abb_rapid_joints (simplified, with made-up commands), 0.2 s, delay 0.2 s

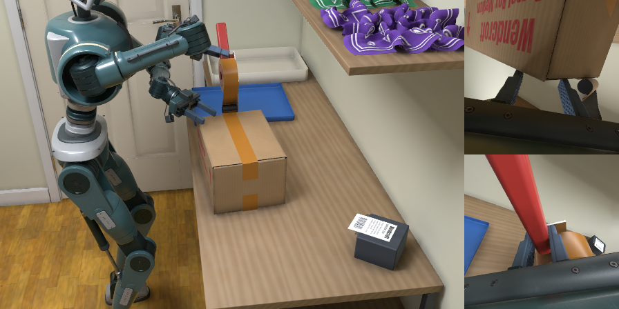R joints 104 -7 -102 106 38 -112 -103, 463 67 1147, 94 -19 -30, 4 -78 62, 22. L joints 39 29 -84 127 -22 -56 67, 381 -70 987, 72 -64 -26, 66 75 -1, 56. Torso joints 447. Base. Camera 260 -1674 1828, 11 84 -53, 99 -14 -1
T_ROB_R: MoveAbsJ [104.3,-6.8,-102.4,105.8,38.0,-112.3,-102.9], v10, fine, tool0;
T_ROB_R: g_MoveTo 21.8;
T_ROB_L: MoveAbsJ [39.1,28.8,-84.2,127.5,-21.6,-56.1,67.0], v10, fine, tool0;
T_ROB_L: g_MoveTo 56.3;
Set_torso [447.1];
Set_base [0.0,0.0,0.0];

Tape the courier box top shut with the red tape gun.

T_ROB_R: MoveAbsJ [103.1,-22.5,-114.0,89.7,41.3,-110.4,-110.8], v400, fine, tool0;
T_ROB_R: g_MoveTo 0.2;
T_ROB_L: MoveAbsJ [39.3,28.8,-84.8,126.0,-18.9,-56.1,66.8], v60, fine, tool0;
T_ROB_L: g_MoveTo 56.4;
